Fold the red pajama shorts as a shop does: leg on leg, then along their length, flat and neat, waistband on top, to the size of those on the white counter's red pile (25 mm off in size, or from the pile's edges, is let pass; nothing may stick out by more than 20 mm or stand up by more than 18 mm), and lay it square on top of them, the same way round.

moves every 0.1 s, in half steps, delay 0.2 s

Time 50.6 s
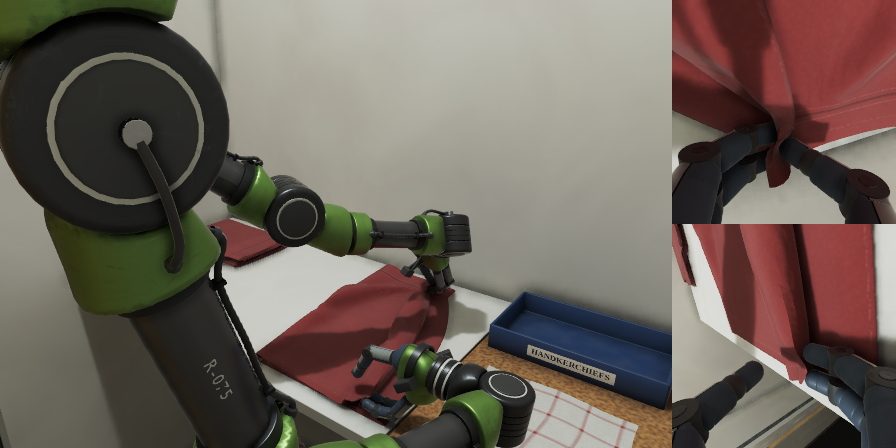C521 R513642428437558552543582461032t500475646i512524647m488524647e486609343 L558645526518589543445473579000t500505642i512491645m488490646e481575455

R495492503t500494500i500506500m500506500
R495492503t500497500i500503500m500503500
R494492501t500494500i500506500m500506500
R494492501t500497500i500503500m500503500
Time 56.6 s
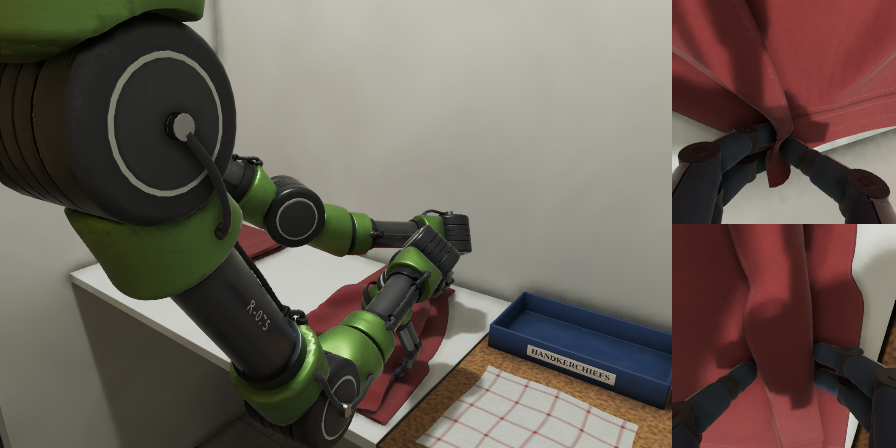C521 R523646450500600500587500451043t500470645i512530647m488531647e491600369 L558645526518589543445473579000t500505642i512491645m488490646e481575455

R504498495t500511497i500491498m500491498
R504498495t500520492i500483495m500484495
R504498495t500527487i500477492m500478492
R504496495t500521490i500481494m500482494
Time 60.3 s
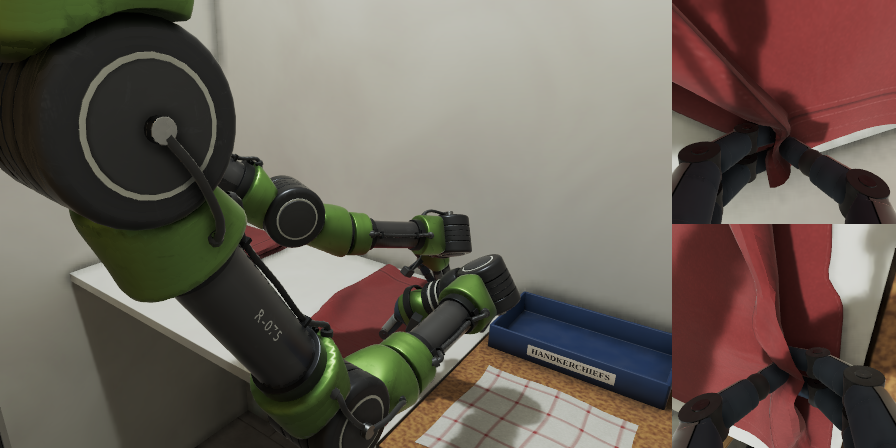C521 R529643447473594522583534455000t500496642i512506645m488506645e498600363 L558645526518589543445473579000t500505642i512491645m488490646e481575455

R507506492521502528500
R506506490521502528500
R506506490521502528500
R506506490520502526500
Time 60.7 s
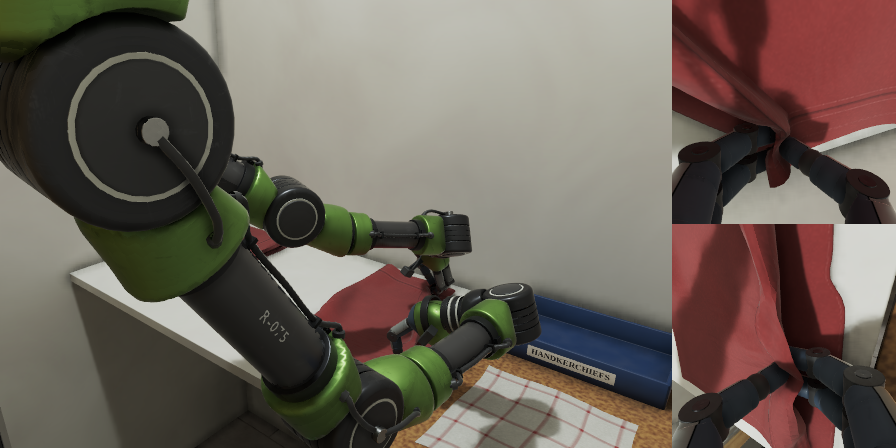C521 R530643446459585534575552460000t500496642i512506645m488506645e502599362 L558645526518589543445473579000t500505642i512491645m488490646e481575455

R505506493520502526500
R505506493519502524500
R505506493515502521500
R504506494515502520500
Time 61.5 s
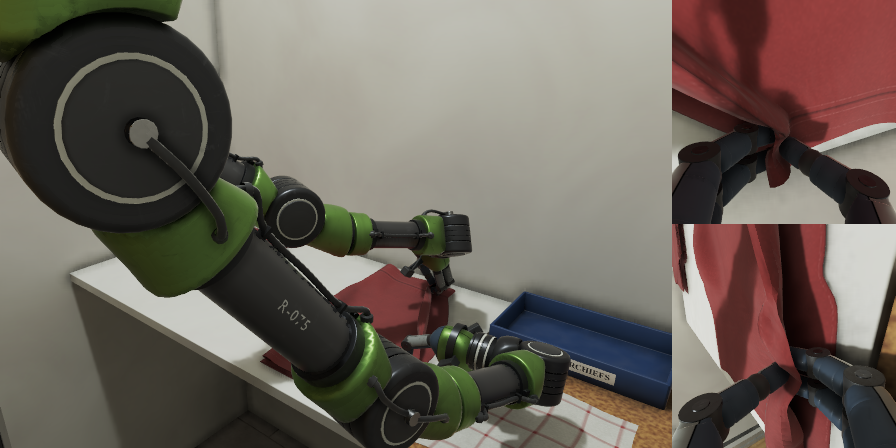C521 R532645444439561550556578472000t500496641i512507645m488507645e511594363 L558645526518589543445473579000t500505642i512491645m488490646e481575455

hold
hold
hold
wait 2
Rt500518490i500483492m500484492 L498496496t500495498i500506498m500507497
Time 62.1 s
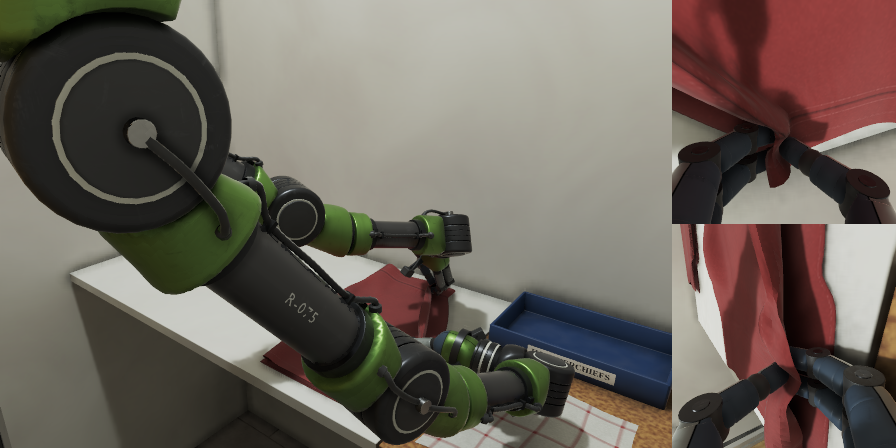C521 R532646444436556552552582476000t500496641i512507645m488507645e513592364 L558645526518589543445473579000t500505642i512491645m488490646e481575455

R496496497t500516491i500486493m500486493 L500496496499502498500t500496499i500505498m500506498
R496494497t500510495i500490495m500491495 L499496494498502496500t500499500i500503499m500504499
R495494498t500499501i500499500m500500499 L499496494t500506502i500498500m500498500
R495494498t500491504i500506502m500505502 L499496494498502496500t500511503i500494501m500494501
R495494498t500488504i500508501m500508502 L501494493498502496500
Rt500488503i500508501m500508502 L500496491496502497500t500510501i500493501m500493501
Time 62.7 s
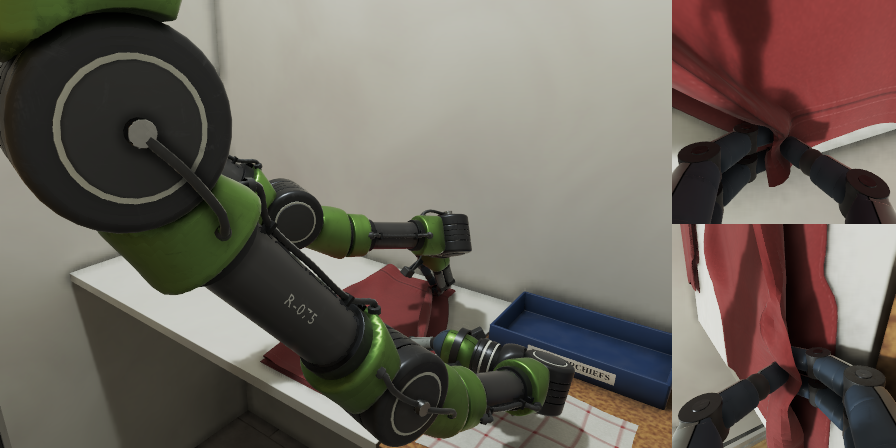C521 R532645444436556552552582476000t500496642i512507645m488508645e513592364 L558645525520589542446475580000t500507643i512490646m488490646e480577455

R496494500t500493501i500505500m500505500 L501496493496502497500t500505500m500496500
R496494500i500503500m500503500 L501496493496500497500t500506500i500494500m500494500
R496494500t500498500i500503500m500503500 L501496493498500496500i500496500m500496500
R496494500 L501496493498500496500t500505500i500495500m500494500
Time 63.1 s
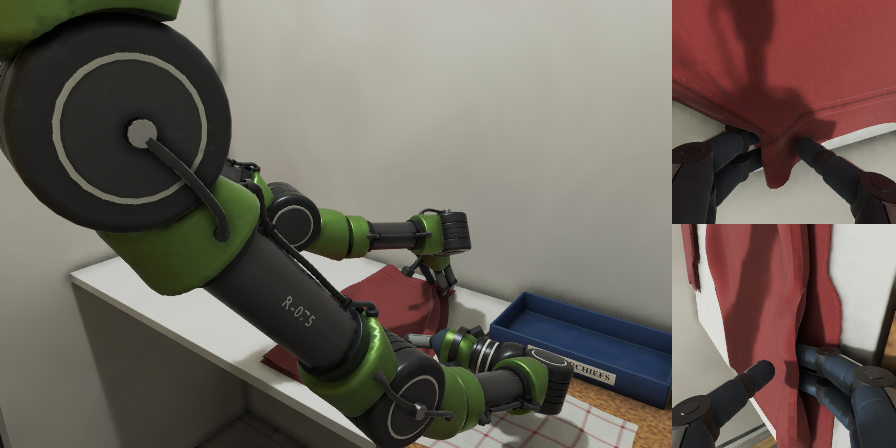C521 R531645444436556552552582476014t500484646i512515647m488515647e512593364 L559644524521589540446476581017t500518645i512484646m488484647e479578454

R496494500t500497500i500503500m500504500 L501496493498502496500
R496494500m500503500 L501496493498502496500t500505500i500495500m500495500
Rm500502500 L501496493498502496500
R498496496i500501500 L501498493497502495500
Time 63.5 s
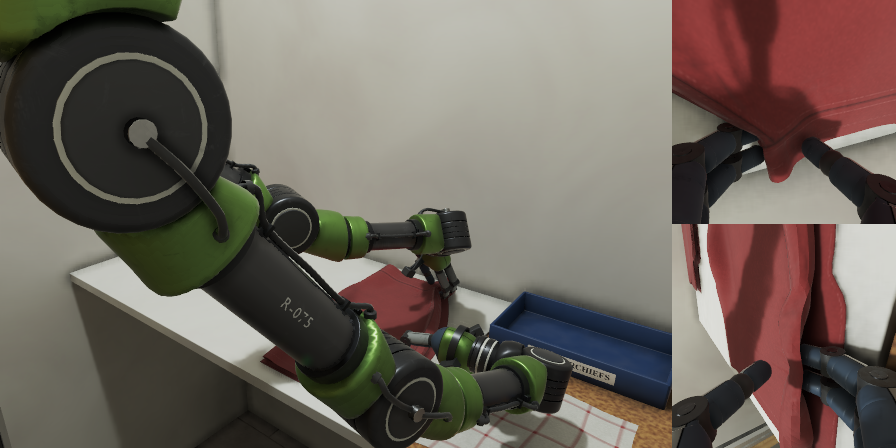C521 R531644444436556552552582476021t500481646i512518647m488518647e511593363 L560644523523589539446479581029t500524645i512478647m488477647e478579454

R504498494497502499500i500501500 L503498492495502496500
R506500490496502497500 L504500491495502496500m500499500
R510502488495502496500 L506498490495502496500
R511502487495500496500 L507500487496504493500
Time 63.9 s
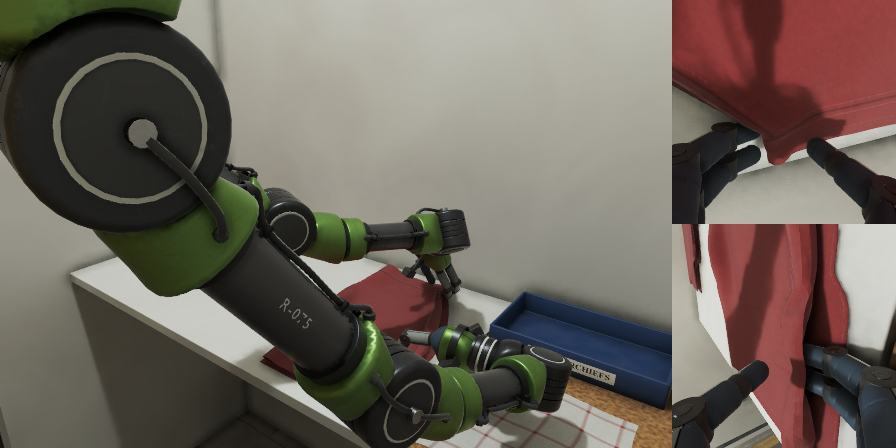C521 R531644444436556552552582475024t500479646i512520647m488520647e511593363 L560644522526589537446481582036t500527646i512474647m488474647e477580453

R511502487495500496500t500499500i500501500m500501500 L509500486496504493500t500501500i500499500m500499500
R513502486495500496500 L509500486495504491500
R513502486495502494500m500501500 L511498486494504492500
R515500486493502495500 L508498485494504492500
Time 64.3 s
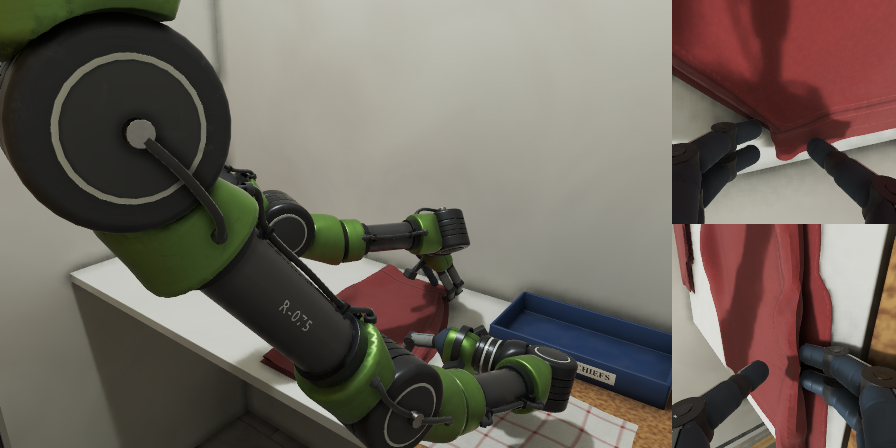C521 R533644443438559551554580473025t500479646i512520647m488520647e511594362 L562645520529589535447485584036t500527646i512474647m488474647e476581453

R515498486493502495500t500499500m500502500 L507498483494504492500t500501500i500499500m500499500
R515496486492502493500m500503500 L507496483493504490500
R515494486492502493500i500501500m500503500 L509492482493504490500i500499500
R513490486491502491500m500501500 L507488483494504492500
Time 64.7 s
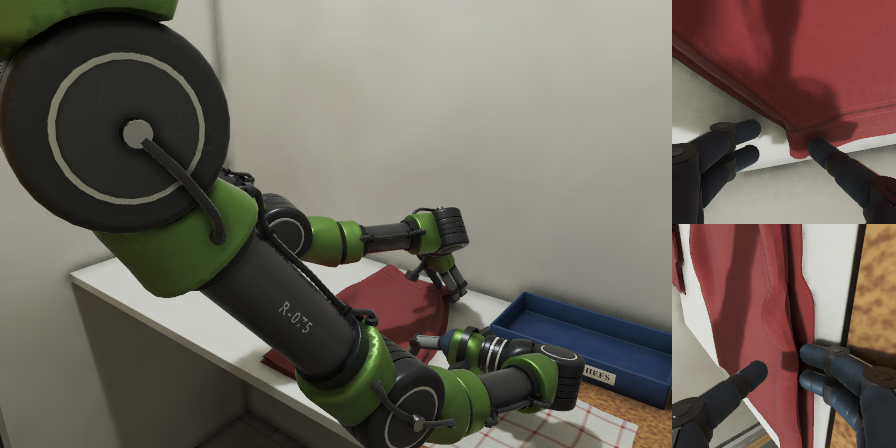C521 R536645441440563550556577470026t500478646i512521647m488520646e512594361 L564645518534589531448490585038t500528646i512473647m488473647e475583452

R512486489491502491500t500497500i500503500m500503500 L504486482493504495500t500501500i500498500m500499500
R512480492490500489500m500502500 L502482481493502495500
R510478493489502488500t500497500i500503500m500503500 L499478480491502496500t500502500i500498500m500498500
R511474495486502487500t500497500i500503500m500503500 L499476480492500497500
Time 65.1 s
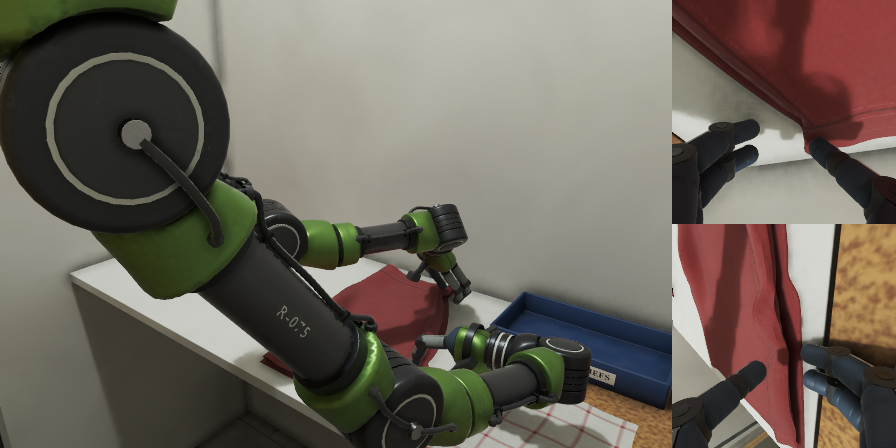C521 R539644438444568547559573465029t500477646i512522647m488523647e511595360 L566644515539588527450496586040t500529646i512472647m488472647e473585452

R509472495486502487500t500497500i500503500m500503500 L497474481492500497500t500502500i500498500m500497500
R507468496486502487500t500496500i500504500m500504500 L497472481493500499500t500502500m500498500
R505468497486502487500 L493470481493498499500t500502500i500498500m500498500
R504468500488502486500t500497500i500504500m500503500 L494470483494498501500
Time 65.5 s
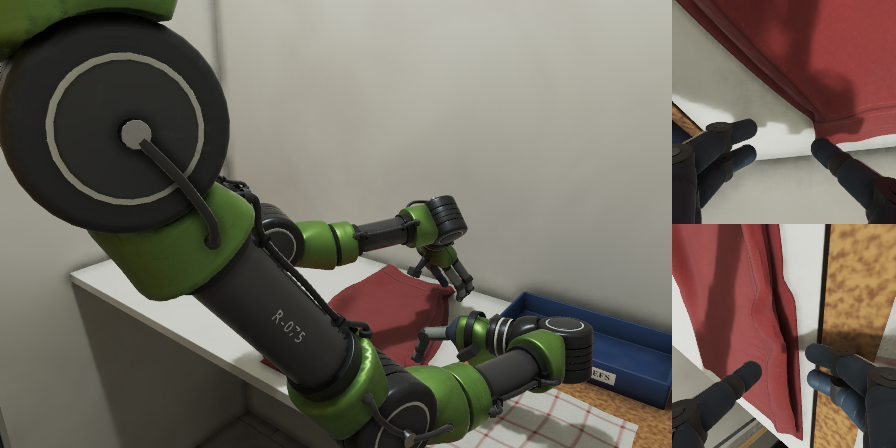C521 R540641438448574543563567460035t500473646i512525647m488526647e509596359 L566641512540589523450500587043t500531646i512470647m488471647e472586451

R504470500488500486500t500497500m500503500 L494470483494498501500t500502500i500498500m500498500
R504470500489500488500t500497500i500503500m500503500 L494472485494500501500i500499500m500499500
R504472500490500489500t500497500i500503500m500503500 L494474485i500499500m500499500
R503476501491502491500 L494478488495500498500i500499500m500499500
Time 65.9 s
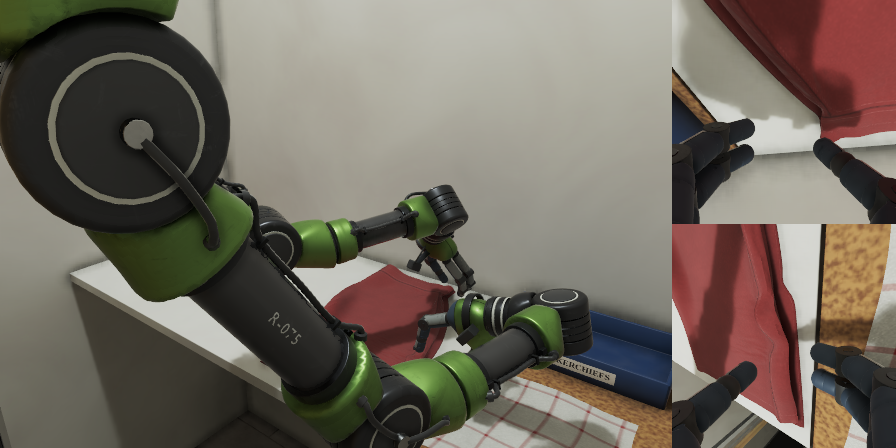C521 R542636437456582537568558455044t500469646i512530647m488530647e508597359 L565636509540589519449504586047t500533646i512468647m488468647e471587450

R502480499492502493500 L495480489
R500486500m500501500
L496492497498500501500
hold
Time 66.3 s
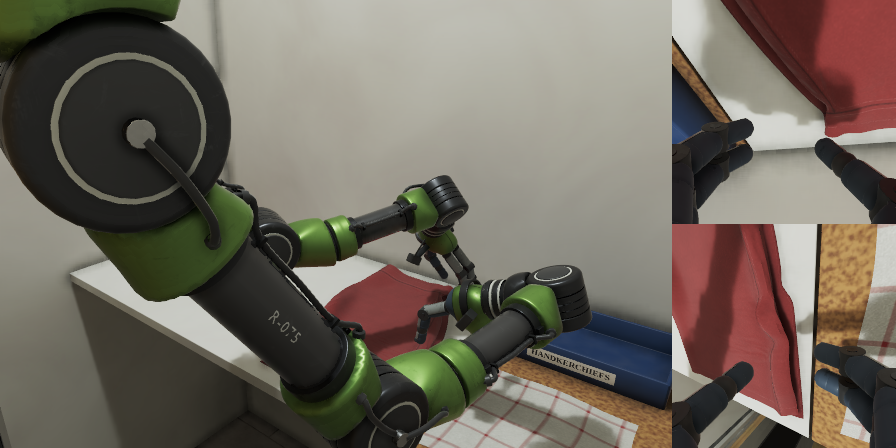C521 R543632437461586533571551451049t500466646i512532647m488532647e507597360 L565632507541590517450507586049t500534646i512467647m488467647e471588450

hold
hold
hold
hold
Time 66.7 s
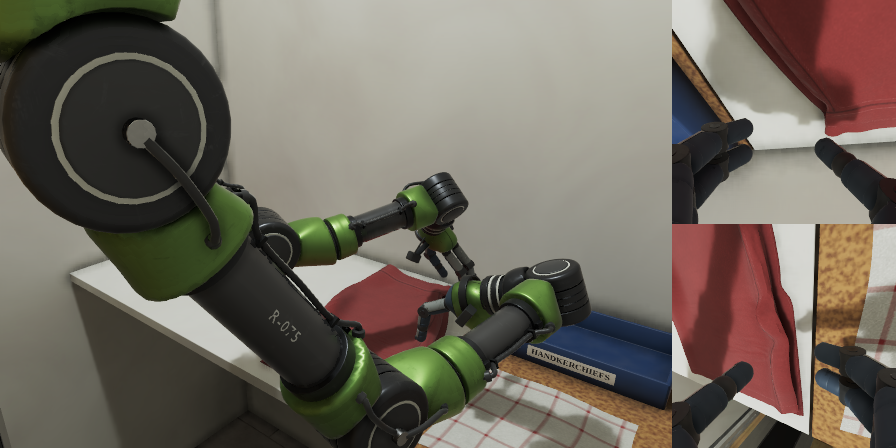C521 R543631437461587532571550450049t500466646i512533647m488533647e507597360 L564631507540590516450507586049t500534646i512467647m488467647e471588450

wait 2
R499496503499500498500 L487496500500498500500
R498496505498500496500t500499500i500501500m500501500 L476494501498496501500t500501500i500499500m500499500
R499494512495500496500 L462494501499496503500
R498494514495500494500 L455494500497494504500
R500494518495502494500m500501500 L449492501497494504500t500501500
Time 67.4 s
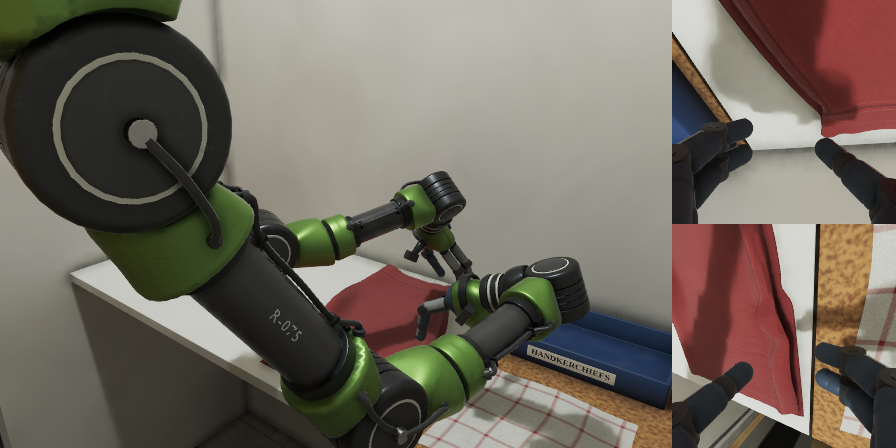C521 R543631438462587531572549450050t500466646i512533647m488533647e507597360 L562631507540590516448508585050t500534646i512467647m488467647e470588450

R502494517494502492500t500499500i500501500m500501500 L445490503497494504500t500501500i500499500m500499500
R501494520494502492500 L441490503498494505500
R499494521494502492500t500498500i500502500m500501500 L437490503496492506500t500501500i500499500m500499500
R498494523494502492500m500501500 L433492501496492506500t500501500i500499500m500499500
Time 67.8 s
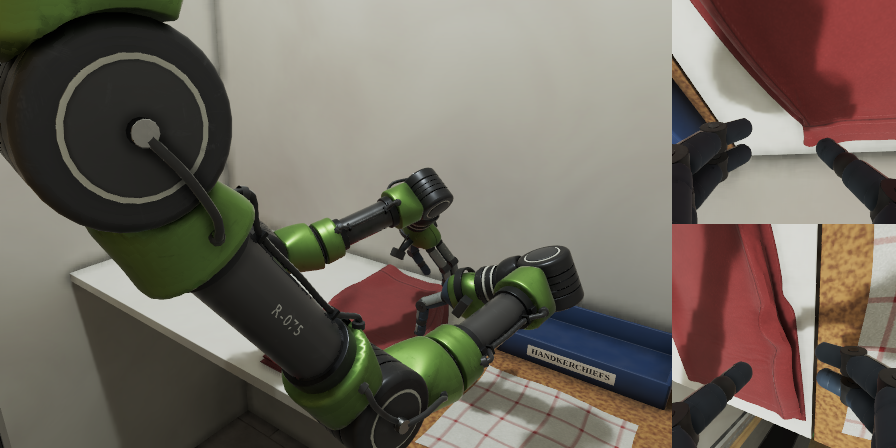C521 R544630441465589529573545448051t500466646i512533647m488534647e508596362 L555630507538591516446508584051t500535645i512466647m488466647e465592449

R501494524492502493500m500502500 L430494500496492506500t500502500i500499500m500499500
R501494529491502491500 L428494501496492506500t500501500i500499500m500499500
R501496529491502491500t500499500i500501500 L428496501495490507500t500501500i500498500m500498500
R499498530492502488500 L428498501495490507500t500501500
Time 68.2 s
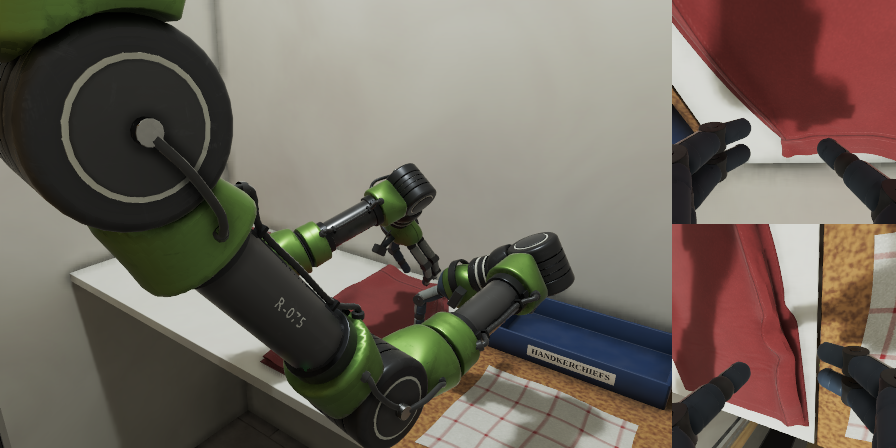C521 R544629445470592525574539445054t500464646i512535647m488535647e508594365 L543629508534593516442507581053t500536645i512466647m488466647e460596448

R499500532492502488500i500501500m500501500 L428500499495490507500
R497502533492502488500 L428502499493490508500t500501500
R498504535490502489500t500499500i500501500m500501500 L429504498493490508500t500501500i500499500m500499500
R498508535490502489500 L431508497491490509500t500501500
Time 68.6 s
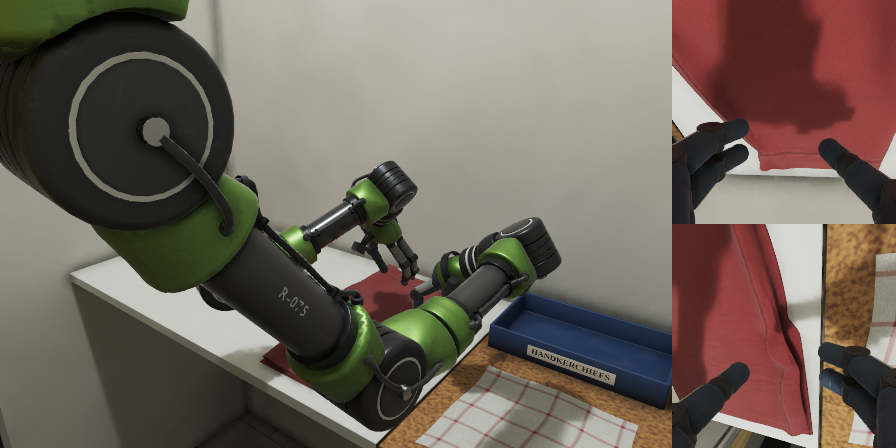C521 R544629449475595521576533443055t500463646i512535647m488536647e508592369 L533629508530594515438507578055t500537645i512464647m488464647e454600448

R499510537490502489500i500501500m500501500 L433510496492490511500t500502500i500499500m500498500
R497512538492502488500 L436514497492490511500t500501500i500499500m500499500
R497510538492502488500t500499500i500501500m500501500 L439514495491490509500t500501500i500498500m500499500
R496512536492502488500 L441516494491490509500t500501500m500499500
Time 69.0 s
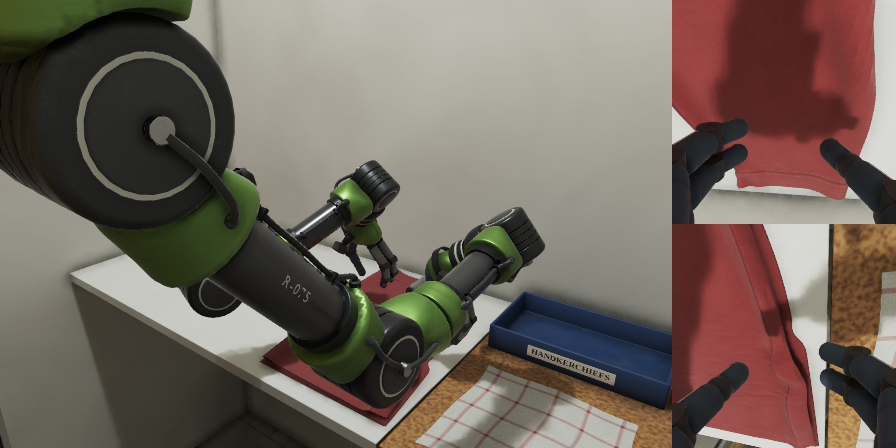C521 R544631455481597515577525441057t500463646i512536647m488536646e509589374 L521630508525596512433508574057t500538645i512464647m488463647e448602447

R495512534492502488500 L444514495491490509500
R494512532493502490500 L447514493493490508500m500499500
R493512530493502490500t500499500i500501500m500501500 L452516493493490508500t500501500m500499500
R497510529493502490500 L454514494493492508500
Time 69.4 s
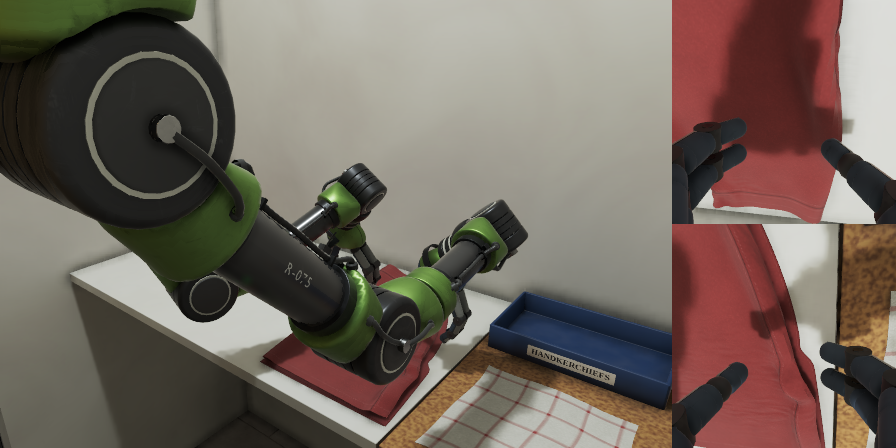C521 R544634462488599510577516439058t500462646i512537647m488537646e508586379 L510633507518598508428508569060t500539645i512462647m488462647e444604446

R496510527494502492500 L459514494495492507500
R498508523495502494500 L464512496494494505500
R497508520496502493500 L469510496496494505500
R497504511498500496500 L480504497
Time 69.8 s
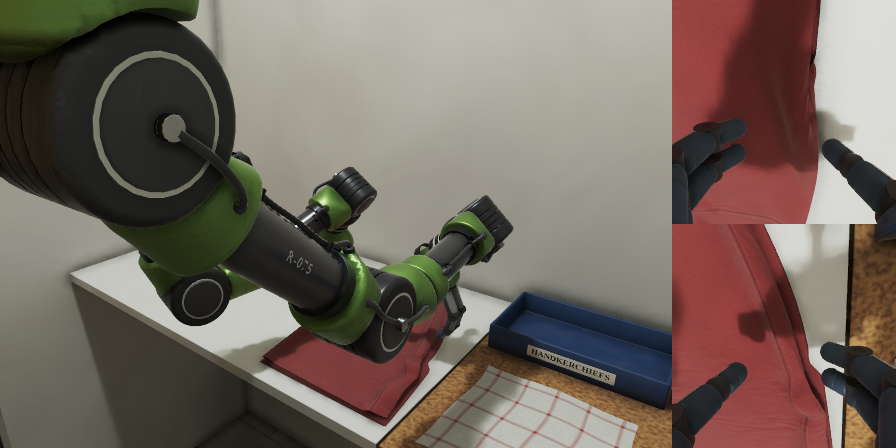C521 R544636467493600506577509437059t500461646i512537647m488537646e508582384 L503636506514599505424507565060t500540645i512462647m488462647e441606446

hold
hold
hold
hold
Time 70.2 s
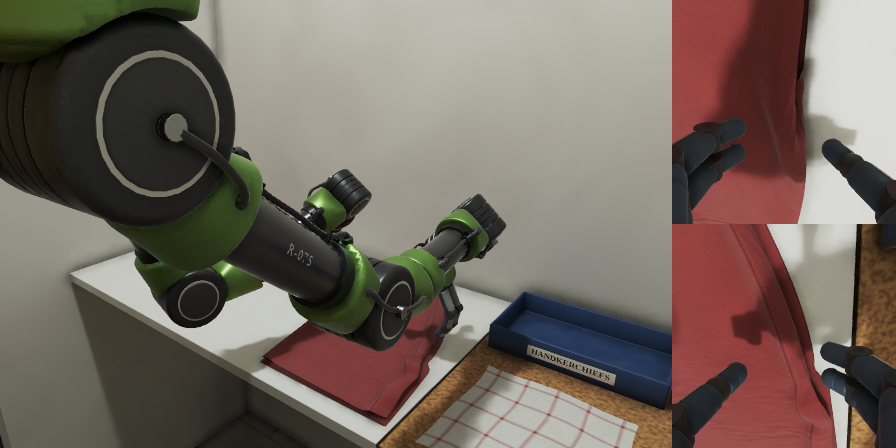C521 R543637470495600505577507437059t500461646i512537647m488537646e508580387 L500637506512599504423507563060t500540645i512462647m488462647e439606445

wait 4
R499502498t500501500i500499500m500499500 L501502497t500499500i500501500m500501500
R501506497m500500501 L501506497498500501500i500501500
R501510497t500506499i500495500m500495500 L501510497t500493499i500505499m500505499
R501512497499498498500t500503500i500497500m500497500 L499512498t500497500i500503500m500503500
R501514497t500510498i500493499m500492499 L499516498498500501500t500493499i500506499m500506499
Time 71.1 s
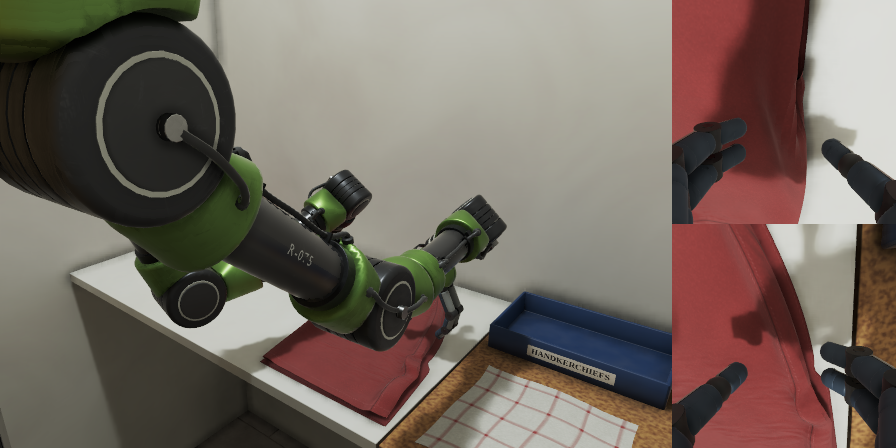C521 R543637470495600505577507437058t500462646i512537647m488537647e508580387 L500637506512599504423507563060t500539645i512462647m488462647e439606445

R501516497t500501500i500498500m500498500 L498518496496500502500t500485497i500512498m500512498
R501518497t500505499i500496499m500496499 L498518496t500497500i500502500m500502500
R501518497500498500500t500499501i500500501m500500501 L499518498496500502500t500492499i500506500m500506500
R503518496 L499518498496500502500t500506502i500497502m500497502
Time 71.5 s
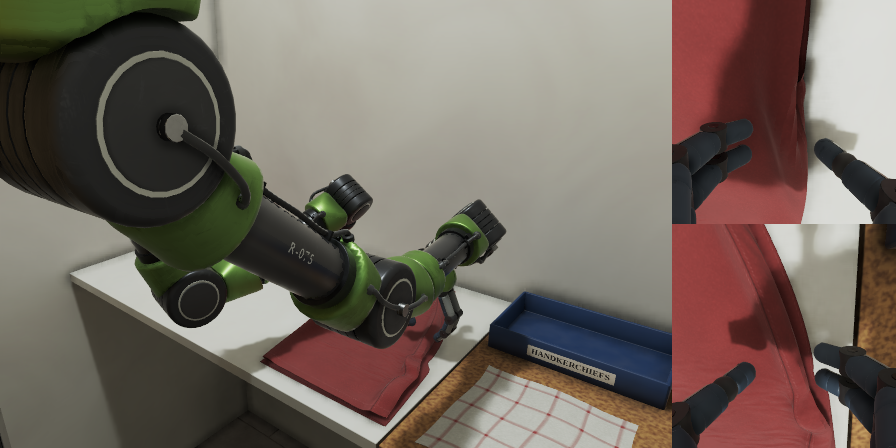C521 R544640470495600504578506438046t500469645i512531646m488532646e508579387 L500640506511599502423507563044t500530644i512469645m488469646e439606445

R503518496 L499520498i500498501m500498501
R503518496m500499500 L499518498496500502500
R501518497502498499500i500499499 L499518498
R501518497 L499516498
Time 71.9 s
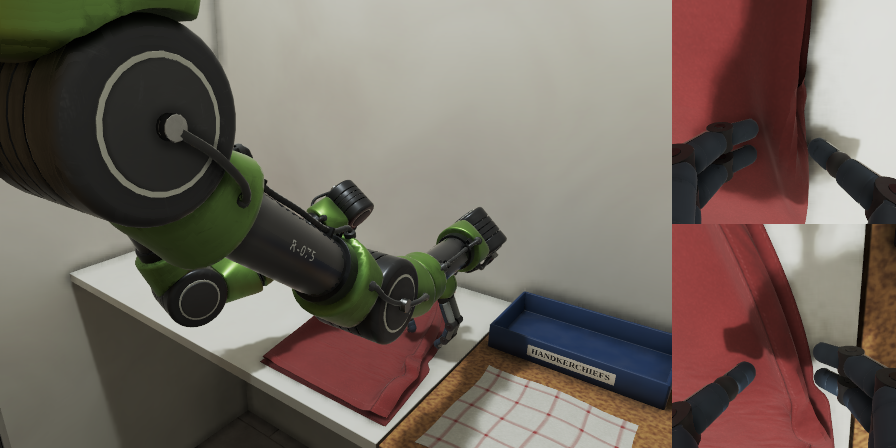C521 R544643470495600504578506438046t500468645i512532647m488532647e509578388 L500643506510599500423508563040t500528645i512471646m488471646e439606446

R501516497 L499516498498502501500
R501512497500498500500 L499514498
R501510497 L499510498498500501500
L499504498498500501500
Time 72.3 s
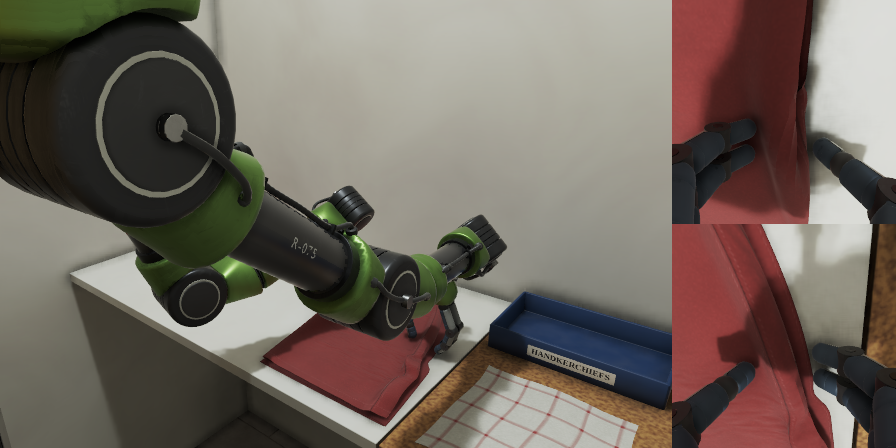C521 R545646470495600504579506439046t500468646i512531646m488531647e510577388 L500646506510600499423508563045t500532645i512469647m488469647e439606446

L499502498
hold
hold
hold
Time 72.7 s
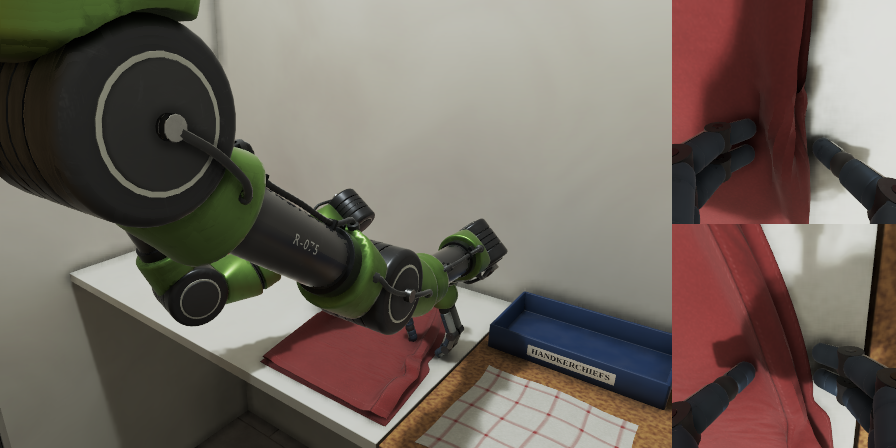C521 R545648470495600504579506439046t500468646i512530646m488531647e510576389 L500648506509600497423509563045t500532645i512470647m488469647e439606446

Li500499500
R498500496
L499502498
R496502497t500503499i500499500m500497499 L501504497t500498500i500502500m500502500
Rt500507499i500496500m500494499 L500504496499500498500t500493499i500505499m500505499
R496502500t500503499i500498500m500497499 L502504495t500487497i500510498m500511498
R496500500t500511497i500491498m500491498 L504504494t500478493i500517496m500517496
R494500501501500502500t500502500i500498500m500499500 L504502495499500498500i500516496m500515496
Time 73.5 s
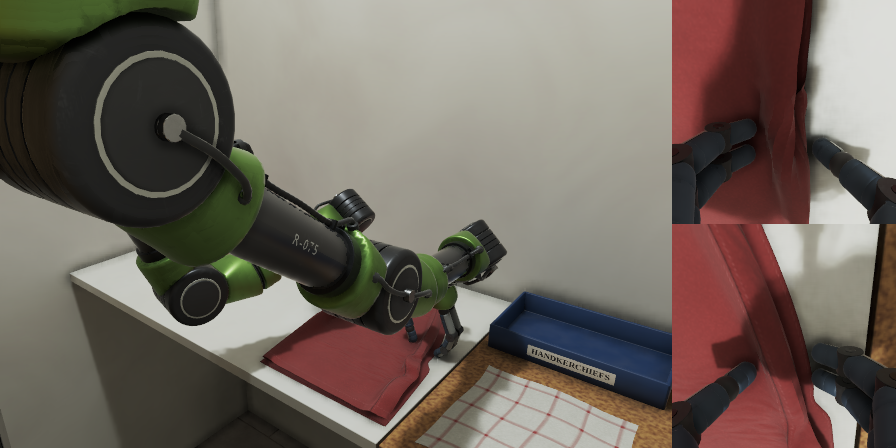C521 R545648470495600504579506439044t500469645i512530646m488529646e510576389 L500648506509600497423508563044t500531645i512470646m488470647e440606446

Rt500509498i500493499m500494499 L504500495499500498500t500491498i500511498m500509498
R496498500503500501500t500517495i500488497m500488497 Lt500499501i500504500m500504500
R496498500503500501500t500520493i500485496m500485496 L502498495499500498500t500507504i500497502m500497502
R496498500t500519493i500486496m500485496 L502498495499500498500t500511505i500493503m500493503
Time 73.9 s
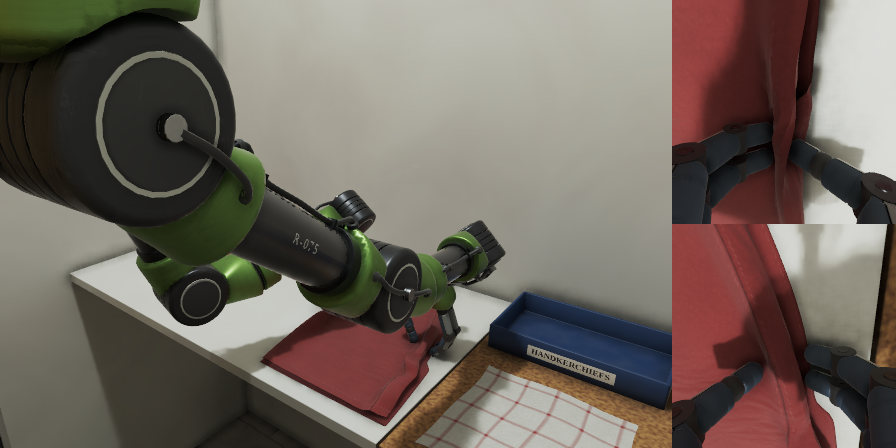C521 R544649470495600504579507440033t500475644i512525645m488524645e510576389 L501649505510599497423510563010t500511639i512484643m488484643e440606446

R496498500501500502500t500510497i500494499m500493499 L504500494499500498500t500512504i500494502m500491502
R496498500501500502500t500504499i500498500m500497500 L502502495499500498500t500510504i500498501m500494502
Rt500496503i500504502m500503502 L502502495t500509503
R494500501501500502500t500490505i500507503m500507503 L502504495497500499500t500502501i500501500m500501500
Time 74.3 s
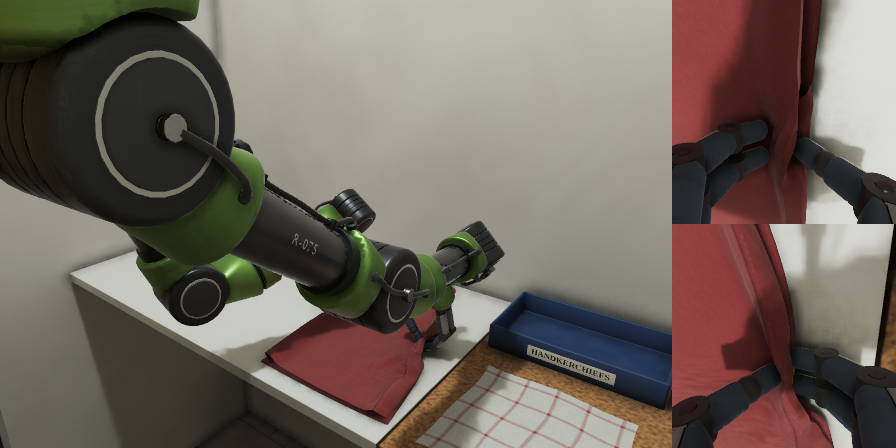C521 R543649471494600505579508440003t500491639i512511643m488511643e510576389 L501648505511599496423511563021t500517643i512478646m488480646e440606446

R495500503503500501500t500488505i500508503m500509503 L502506495497500499500t500495498i500506498m500507498
R493498504t500491504i500505502m500506502 L504506494496500497500t500487495i500512496m500513496
R495498503503500501500t500494503i500502501m500502501 L504504494t500479491i500518494m500518494
R496500500501500502500t500496502m500501501 Lt500482492m500515494
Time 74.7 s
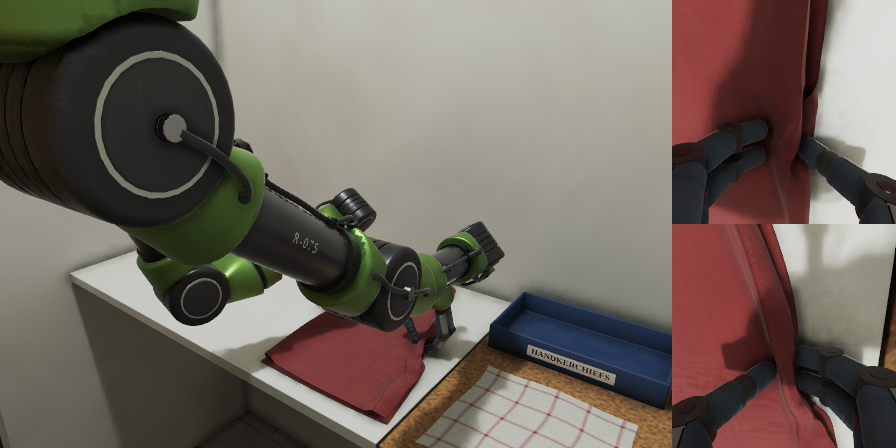C521 R543649471493600506579509440017t500483644i512517645m488517646e510575390 L502648504511599495423512563022t500518644i512479646m488479646e440606446

Rt500497501 Lt500491497i500509498m500509498
R496500497 Lt500499501i500503500m500503500
Lt500502503i500500501m500500501
Rt500499500 Lt500503503i500499501m500499501
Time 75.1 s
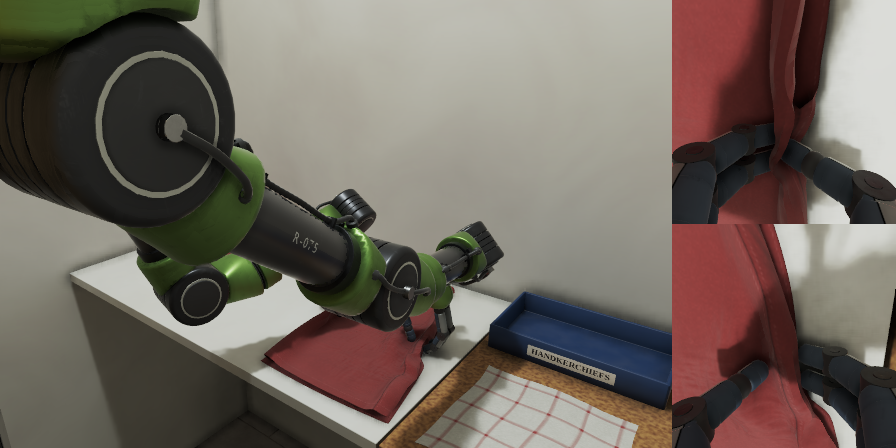C521 R542648472492599507579510440024t500479646i512519646m488519647e510575390 L503649504513599494423513563000t500505639i512490643m488491643e440606446

Lt500504503i500498502m500498502
Lt500504503m500498502
Rt500500499
hold
Rt500501500
Lt500503502
Rt500502499i500498499m500497499 Lt500504502i500498501m500499501
R498502496498500496500t500506498i500495499m500494499
R497502499495500494500t500507497i500494498m500493498
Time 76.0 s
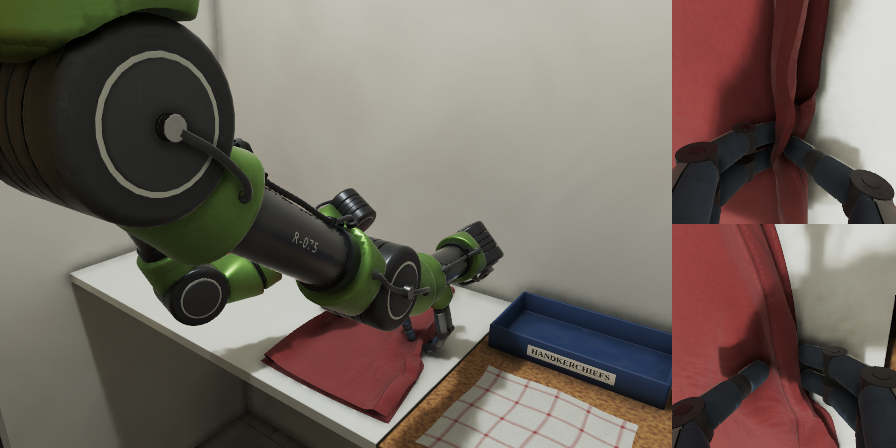C521 R542648472492599507579510440023t500479646i512519646m488519647e510575390 L503648504513599494423514563002t500508643i512489645m488489646e440606446

R497500499494500492500t500505499i500496499 L501502497
R497500499494500492500t500506499i500495499m500495499 Lm500499500
R496500500t500505499 Lt500506502i500497501m500497500
Rt500508497i500493498m500493498 Lt500507502i500496501
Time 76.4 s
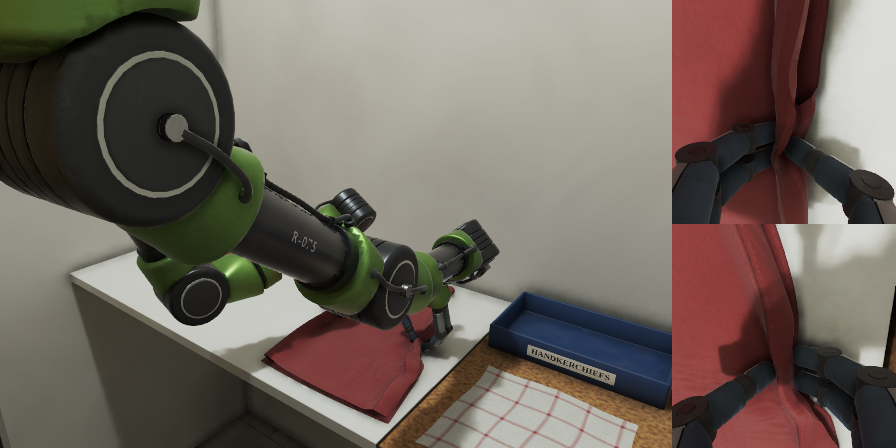C521 R542649472495600504579506440012t500485643i512514645m488514645e509575390 L503648504513599494423513563003t500509643i512489646m488488646e440606446

R496500500t500508497i500493498m500492497 L500504496t500508502i500496501m500496501
R496500500t500511496i500490497m500489496 Lt500506502i500498501m500499501
R494498501t500508497i500492498m500492497 Lt500506502
R494498501t500512495i500489496m500488496 L499504498t500502501i500501500m500501499
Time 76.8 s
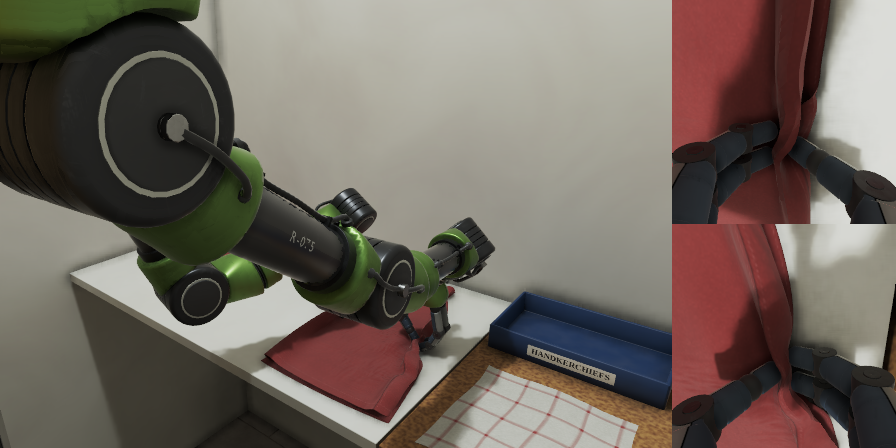C521 R542649472497600503580504440004t500490642i512511644m488511645e509575391 L503648504513599494423513563008t500511644i512486646m488486646e440606446

R494498501 Lt500496499i500506498m500506498
Rt500517491i500485493m500484493 L501504497t500488495i500511495m500512495
R496498500t500518490i500485493 Lt500480489i500517492m500517492
R496498500t500522487i500481491m500480490 Lt500477486i500520490m500520490
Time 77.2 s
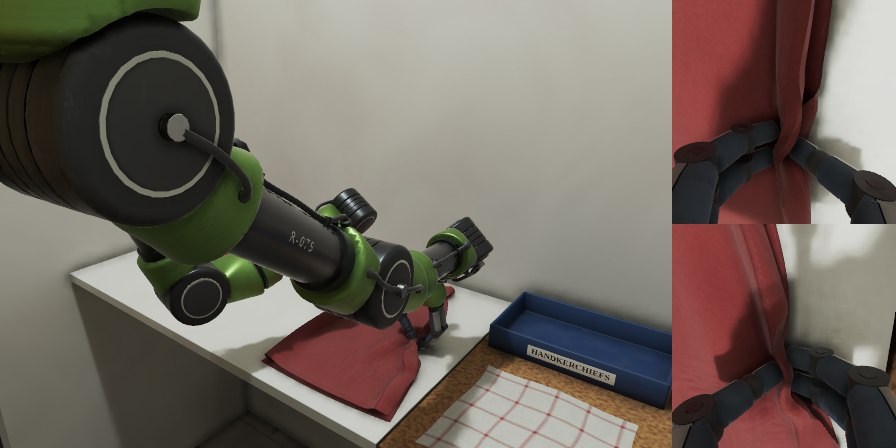C521 R541649473497600503580504440001t500491642i512509644m488509645e508576391 L503648503513599494423513563004t500510643i512489646m488488646e440606446

R496498500t500523486i500481490m500479489 Lt500479487m500519491
R496500500i500481490
Rt500523486i500481490m500479489 L500502496m500518491
Li500519491
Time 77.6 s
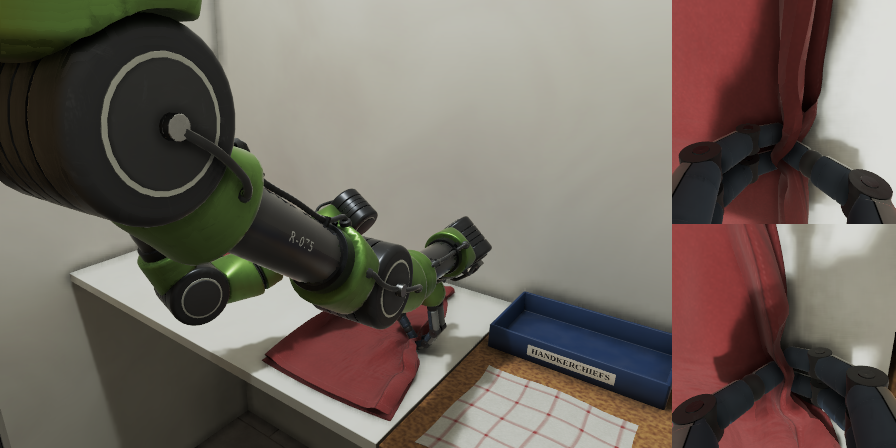C521 R541649473497600503580504440000t500492642i512508644m488509645e508576391 L503648503513599494423514563000t500504640i512493644m488493644e440606446

hold
Lt500480488
L500502496
hold
Lm500518491
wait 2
R499496498 L501500497t500479487
R499486498e502482504 L501488497e503486501
R499468498e502466504 L498472496e503470501
R498450496e501452502 L498452496e503454501
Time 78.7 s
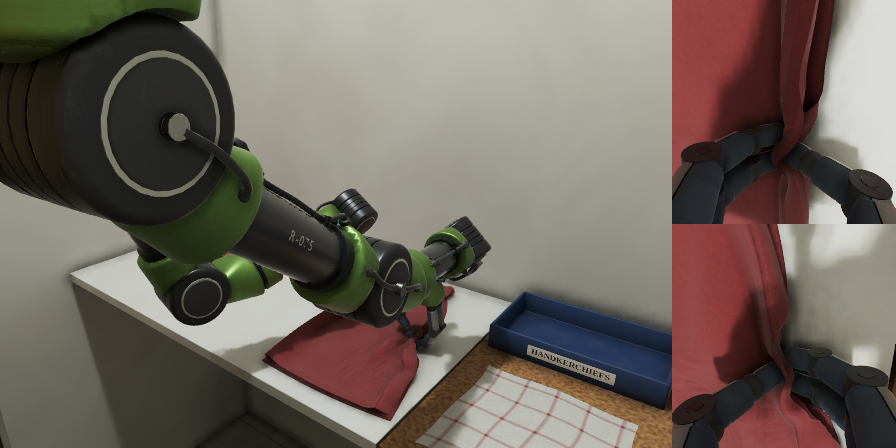C521 R540649473497600503580504440000t500492642i512508644m488509645e508575391 L503648503513599494423514563000t500505641i512493644m488494644e440606446

R498434496e500446500 L498436496e503446501
R497432495e500444500 L498432496e504444503
R498436496e503442501 L499436498e504442503
R498442496e504440503 L499442498e504444503
